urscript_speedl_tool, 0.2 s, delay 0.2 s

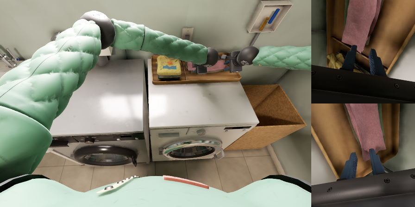R 439 642 700, -4 83 56, -5 -56 83, 28. L 245 643 689, -4 83 55, 6 56 -83, 28. Base. Head 0 56. Camera 723, 0 83 55, 100 1 0

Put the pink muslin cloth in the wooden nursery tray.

speedl(in_tool([0.001, 0.017, -0.156, -0.01, 0.00, 0.01]), a=5) # right
rq_move(174) # right
speedl(in_tool([-0.001, -0.021, -0.153, 0.02, 0.00, 0.01]), a=5) # left
rq_move(173) # left
set_base([0.000, 0.000, 0.00])
set_head([0.00, 0.00])
